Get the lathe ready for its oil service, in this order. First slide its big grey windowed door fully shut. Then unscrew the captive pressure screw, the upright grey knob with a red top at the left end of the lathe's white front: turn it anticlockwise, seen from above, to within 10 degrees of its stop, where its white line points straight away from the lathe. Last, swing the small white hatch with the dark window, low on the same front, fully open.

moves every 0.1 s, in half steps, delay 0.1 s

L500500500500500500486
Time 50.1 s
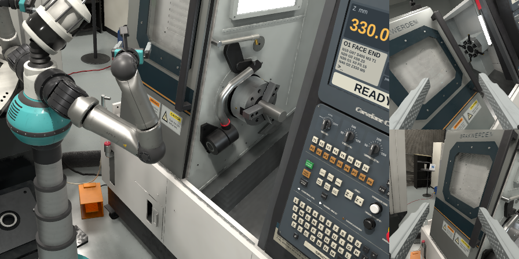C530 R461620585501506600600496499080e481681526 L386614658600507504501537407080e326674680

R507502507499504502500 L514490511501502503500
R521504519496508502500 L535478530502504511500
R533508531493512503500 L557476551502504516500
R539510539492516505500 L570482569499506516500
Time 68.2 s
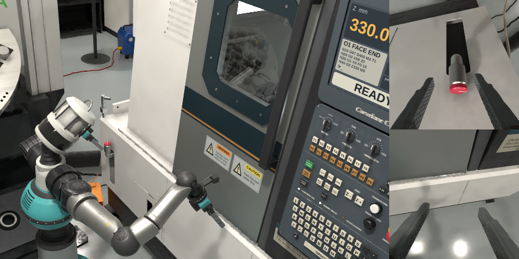C530 R542768552553582523540500409080e466747496 L395831759553579532447500585066e345794674

hold
hold
hold
L512512510500502500480
L525524521
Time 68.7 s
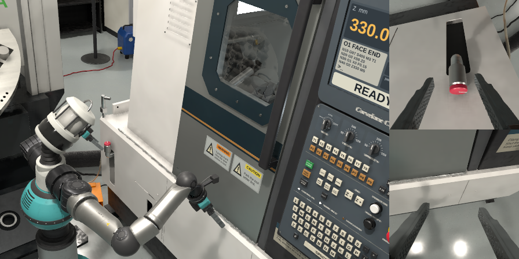C530 R542768552553582523540500409080e466747495 L395832759553579532448500585065e345794674

L533526526500502500500
L533524526
L531518522
L526514515
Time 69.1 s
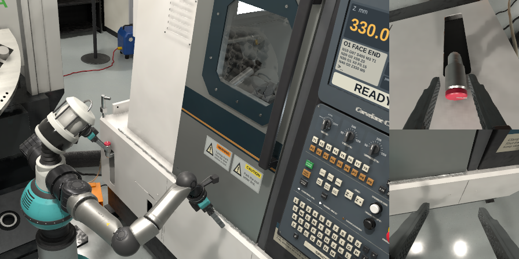C530 R542768552553582523540500409080e466747495 L401837765553579531449501586046e353790679

L516506508502500501500
L505502503
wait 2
L500500500500500500460
L500500500500500500460
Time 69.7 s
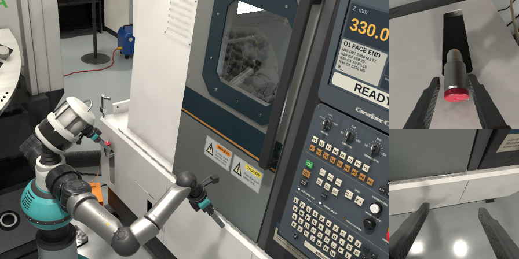C530 R542768552553582523540500409080e466747495 L404838766553579532449500586046e358788680

L500500500500500500460
L503500495498502499463
hold
hold
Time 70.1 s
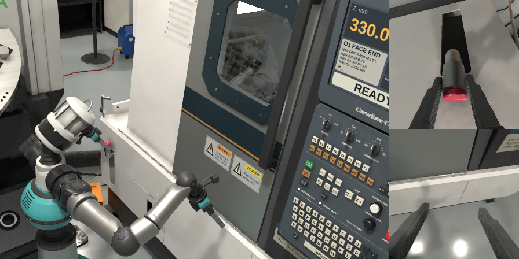C530 R542768552553582523540500409080e466747495 L404838767553579532449499586037e358788681

L502500497498494499500
L500500496498484499500
L500500496498472499500
L498500496498464499500
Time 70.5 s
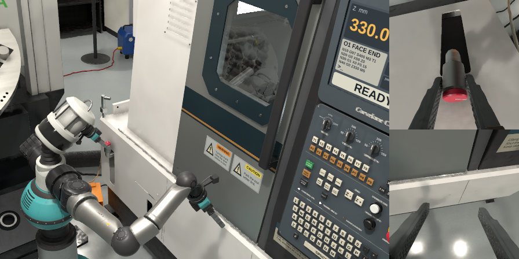C530 R542768552553582523540500409080e466747495 L404838767551579535444499583037e357790679

L499500494498458499500
L499500494498452499500
L499500494498452499500
L499500494498456499500
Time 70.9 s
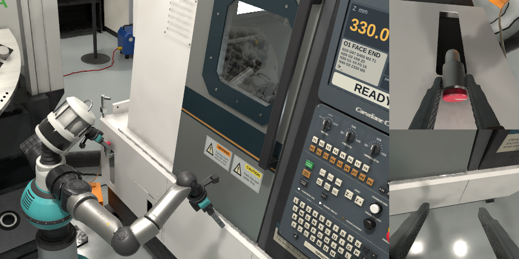C530 R542768553553582523540500409080e466747495 L404838767538579549422499562037e356796674

L500500493498460499500
L500502493498466499500
L500502493498478499500
L500502493498490499500
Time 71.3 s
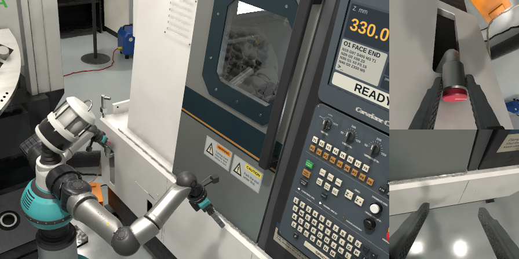C530 R542768553553582523540500409080e466747495 L404838767522578558407499537037e360800671

hold
hold
L500502493498500499510
L500502493498500499509
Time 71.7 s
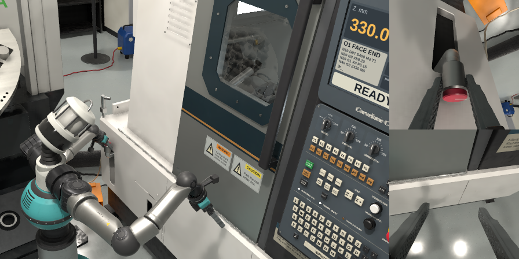C530 R542768553553582523540500409080e466747495 L404838767520578559405499533037e361800671

L500498496
hold
L500500500498502499500
L497502498498514499500
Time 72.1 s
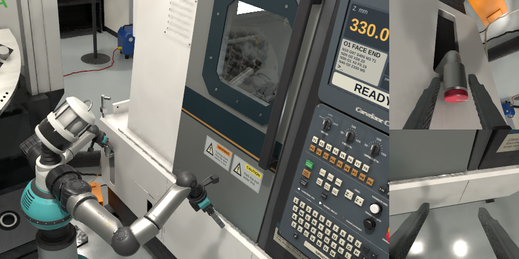C530 R542768552553582523540500409080e466747495 L404838766520579559405500533046e360800671

L493500496500528500500
L493498496502544501500
L495498497500554500500
L497498501501556498500
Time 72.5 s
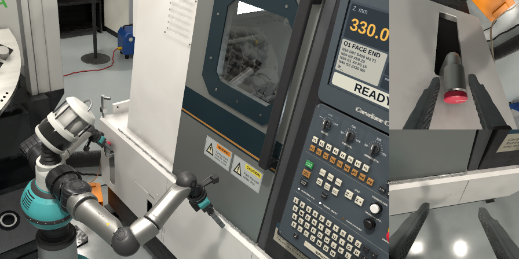C530 R542768552553582523540500409080e466747495 L403838765531579553414500550046e356799672

L504498505501556498500
L507500507500550500500
L507500507500538500500
L506500502502522501500
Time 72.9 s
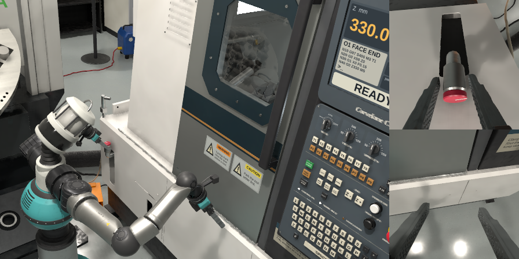C530 R542768552553582523540500409080e466747495 L403838766549579537440500580046e355791678

hold
L500502500500502500500
hold
L500500500
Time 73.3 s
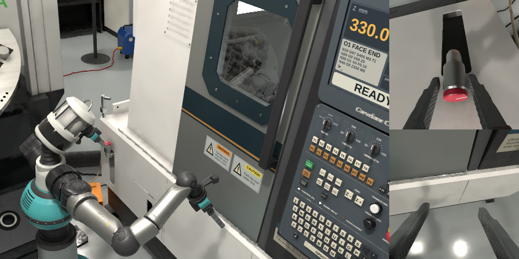C530 R542768552553582523540500409080e466747495 L403838766553579532448500585046e357788681

hold
hold
L500500500500500500460
L500500500500500500460
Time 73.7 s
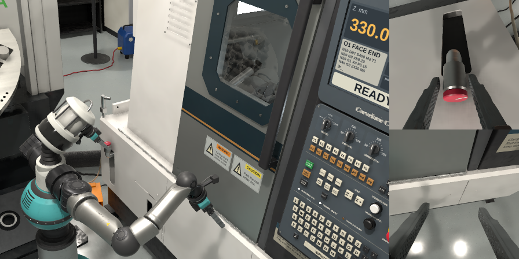C530 R542768552553582523540500409080e466747495 L403838766553579532448500585046e357788681

L500500500500500500460
hold
L501500498500498500500
L501500498500488500500
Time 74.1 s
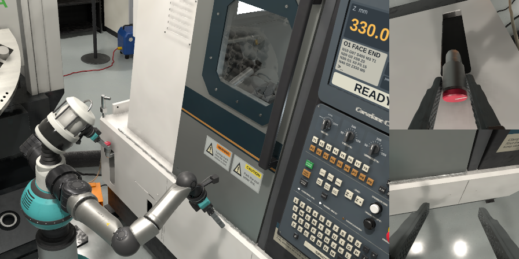C530 R542768552553582523540500409080e466747495 L403838766553579532448500585038e357788681

L499500497500478500500
L499500497500468500500
L498500496498462499500
L498500496498456499500
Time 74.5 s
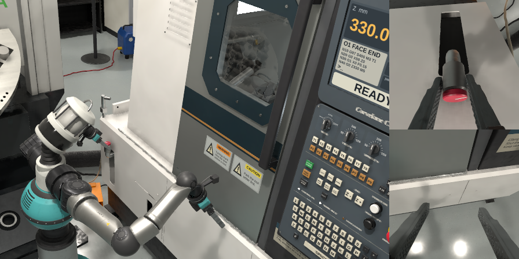C530 R542768552553582523540500409080e466747495 L404838767546579542433499574038e355792677

L498500496498452499500
L498500496498454499500
L498500496497458501500
L498500496497464501500
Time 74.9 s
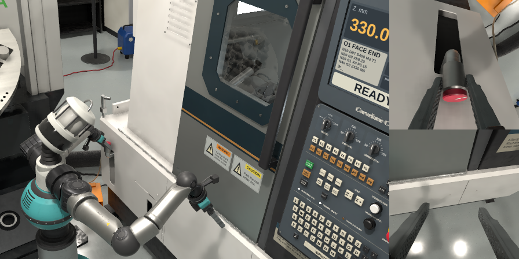C530 R542768552553582523540500409080e466747495 L404838767529578555412499548038e355798673

L499500494498472499500
L499500494498484499500
hold
hold
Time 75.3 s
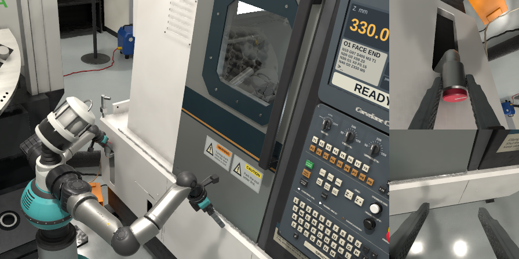C530 R542768553553582523540500409080e466747495 L404838767520578559405499533038e359799672

L499500494498500499510
L499500494498500499508
hold
hold
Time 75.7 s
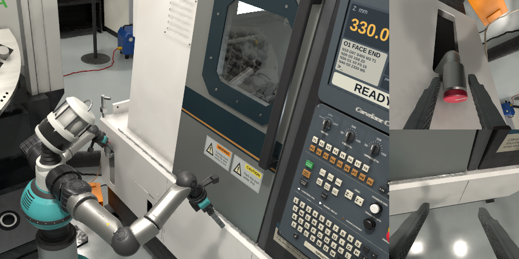C530 R542768552553582523540500409080e466747495 L403838766520578559405500532046e359800671

L500500500498502499500
L497500498500514500500
L496500495500528500500
L494500494500542500500
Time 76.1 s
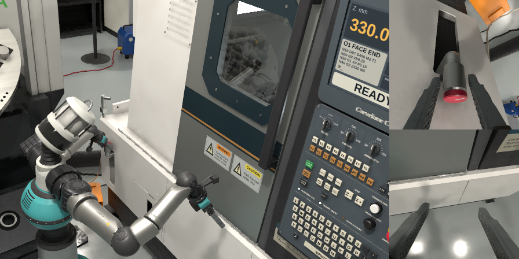C530 R542768552553582523540500409080e466747495 L403838766524579557408500539046e358800671

L495500497500552500500
L499500502500556500500
L504498505501556498500
L507498507501550498500
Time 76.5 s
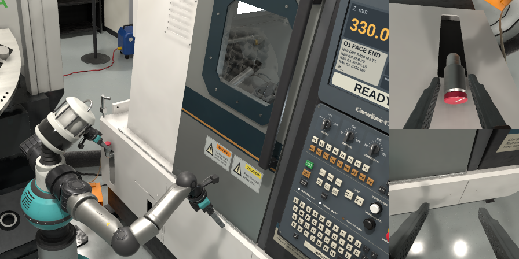C530 R542768552553582523540500409080e466747495 L403838765543579544429500570046e352795675

L508500505502538501500
L506500502502522501500
L502500501
hold
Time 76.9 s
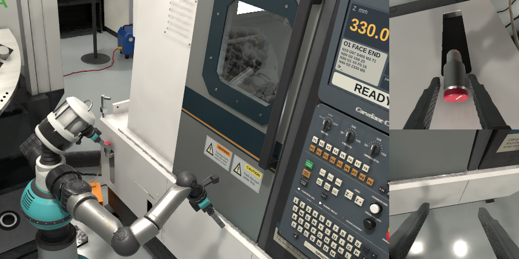C530 R542768552553582523540500409080e466747495 L403838766552579533447500585046e356788680

hold
L500500500500500500460
L500500500500500500460
L500500500500500500460
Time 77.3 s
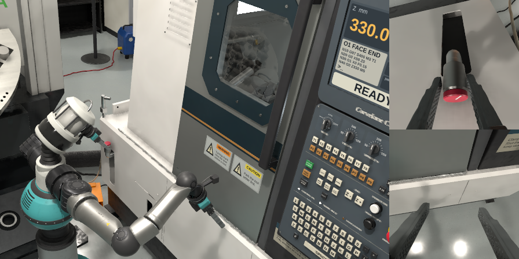C530 R542768552553582523540500409080e466747495 L403838766552579533447500585037e356788680

hold
L501498498498498499500
L501498498498490499500
L499498497498478499500
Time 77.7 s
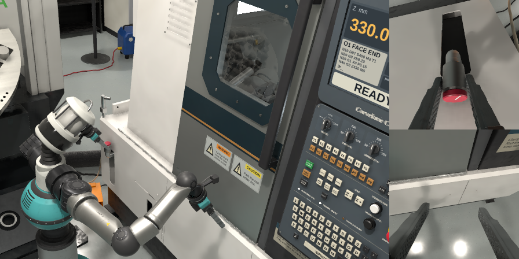C530 R542768552553582523540500409080e466747495 L403838766551579534446500584037e356788680

L499498497498468499500
L499498497498462499500
L499498497498458499500
L499498497498454499500e507528478
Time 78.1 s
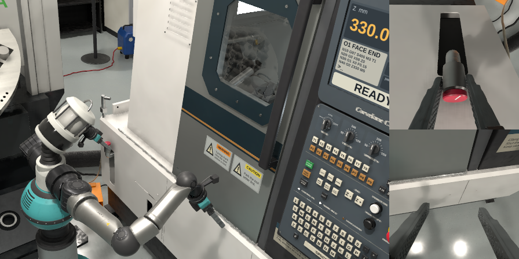C530 R542768552553582523540500409080e466747495 L403838767542579545427499568037e353793677

L498498496498456499500
L498498496498458499500
L498500496498464499500
L498500496498472499500
